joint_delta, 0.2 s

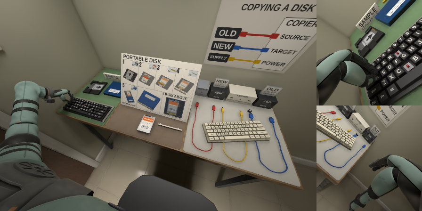R joints -45 67 55 130 100 -73 32, 300 -478 172, 0 0 -100, 100 0 0, 81, tips 13 -10 103, 18 89 104, 3 90 105. L joints 14 58 35 55 89 -84 -18, 403 709 44, 0 0 -100, -100 -7 0, 0, tips 13 -33 104, 21 -42 105, 6 -45 105. Torso joints 229. Base. Head 19 43. Camera 143 28 547, 59 23 -78, 31 -95 -4

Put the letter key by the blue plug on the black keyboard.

R500499501500500500499500t500500500i500500500 L448493502624513474601524t500513500i500485501m500486501 B500500500
